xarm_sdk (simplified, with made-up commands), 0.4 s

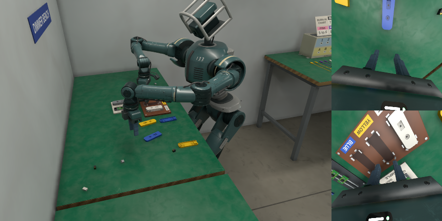R 353 -167 873, 1 0 -100, 66 75 1, 35. L 573 173 892, 0 0 -100, 1 100 0, 43. Base. Camera 906 1101 1560, -41 -76 -50, -87 49 -2
right.set_servo_cartesian([353.0, -166.6, 873.2, 179.6, 0.4, 139.0])
right.set_gripper_position(267)
left.set_servo_cartesian([573.0, 173.4, 892.4, -179.9, 0.0, 179.5])
left.set_gripper_position(332)
base.move(0.0, 0.0, 0.0)

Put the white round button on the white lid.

right.set_servo_cartesian([355.8, -284.7, 872.6, 179.7, 0.6, 98.2])
left.set_servo_cartesian([572.9, 173.4, 892.2, -179.9, 0.0, 179.5])
base.move(0.1, 0.0, 0.0)
